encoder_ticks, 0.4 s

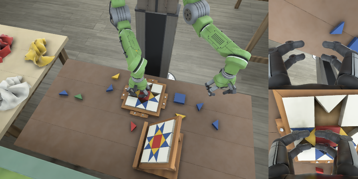R joints -32 3 19 66 146 107 88, 431 17 23, 0 0 -100, 1 100 0, 10, tips 19 -15 131, 18 11 130, -18 11 131, -18 -12 131. L joints 40 -27 58 60 144 112 -144, 351 422 79, 0 0 -100, 39 -92 0, 39, tips 18 27 131, 18 -28 131, -18 -28 130, -18 28 131. Torso joints 845. Base. Camera 950 181 914, -51 -18 -84, -27 96 -4
1689,2087,2262,2798,3708,3266,3052,10,19,-15,131,18,11,130,-18,11,131,-18,-12,131,2500,1743,2712,2736,3682,3322,415,39,18,27,131,18,-28,131,-18,-28,130,-18,28,131,845,0,0,2048

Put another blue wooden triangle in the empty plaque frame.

1696,2072,2278,2814,3696,3290,3038,28,19,-25,131,18,23,130,-18,24,131,-18,-23,131,2500,1743,2712,2736,3682,3322,415,40,18,27,131,18,-28,131,-18,-27,130,-18,28,131,845,0,0,2048
